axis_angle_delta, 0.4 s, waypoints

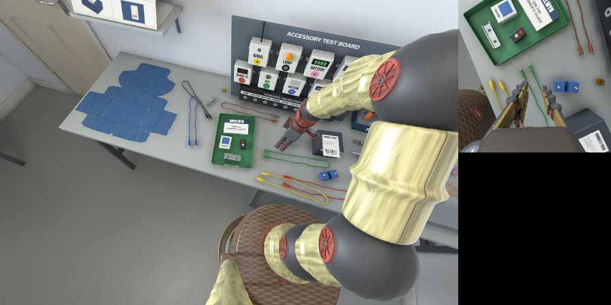R 466 -25 127, 7 11 -99, 85 -52 0, 31. Base. Camera 37 194 908, 43 2 -90, 5 -100 0

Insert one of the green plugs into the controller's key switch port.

position: -1.6 7.0 -4.3; rotation: 0.14 -0.05 0.99 21.4; gripper: 2.2
